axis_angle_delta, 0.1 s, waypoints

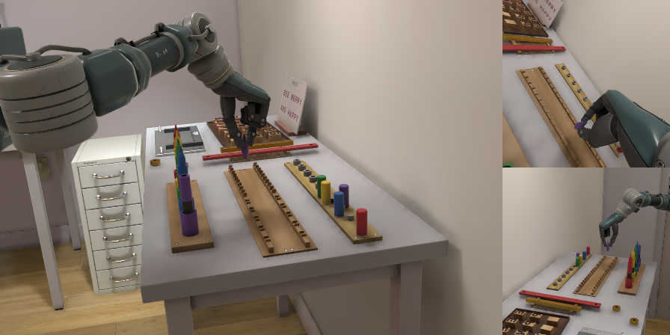R 545 -45 939, 1 0 -100, 84 55 1, 1, tips 15 35 124, 16 56 126, 7 45 63, -10 42 56, -22 41 51. Base. Camera 526 -985 1177, 3 95 -30, 100 -5 -7

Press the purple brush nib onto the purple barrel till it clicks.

position: -6.4 -7.3 1.9; rotation: 0.02 0.99 0.12 0.5; thumb: 0.2 1.0 -0.3; index: 0.2 -1.0 -0.3; middle: 0.0 -0.1 0.0; ring: 0.0 -0.1 0.0; little: 0.0 0.0 0.0
base: 0.0 0.1 0.0
